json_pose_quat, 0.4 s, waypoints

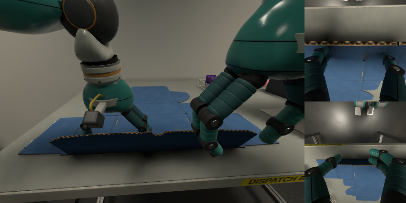R 322 -118 952, 7 -1 -100, -10 99 -1, 65, tips 0 -42 141, 12 41 142, -12 40 143. L 412 79 868, 10 -1 -99, 0 100 -1, 126, tips 0 73 145, 12 -71 146, -12 -70 147. Base. Head 0 25. Camera 199 0 1063, 91 0 -42, 0 -100 0
{"right": {"position": [0.322, -0.118, 0.952], "rotation": [0.033, -0.050, 0.998, -0.006], "gripper": 0.065, "thumb": [0.000, -0.042, 0.141], "index": [0.012, 0.041, 0.142], "middle": [-0.012, 0.040, 0.143]}, "left": {"position": [0.412, 0.079, 0.868], "rotation": [0.052, 0.000, 0.999, -0.005], "gripper": 0.126, "thumb": [0.000, 0.073, 0.145], "index": [0.012, -0.071, 0.146], "middle": [-0.012, -0.070, 0.147]}, "base": [0.000, 0.000, 0.000], "head": [0.000, 0.436]}

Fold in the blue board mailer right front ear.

{"right": {"position": [0.327, -0.122, 0.942], "rotation": [0.034, -0.059, 0.998, -0.005], "index": [0.012, 0.040, 0.143], "middle": [-0.012, 0.041, 0.143]}, "left": {"position": [0.411, 0.081, 0.856], "rotation": [0.051, 0.001, 0.999, 0.000], "gripper": 0.111, "thumb": [0.000, 0.069, 0.147], "index": [0.012, -0.070, 0.147], "middle": [-0.012, -0.071, 0.146]}, "head": [-0.001, 0.436]}
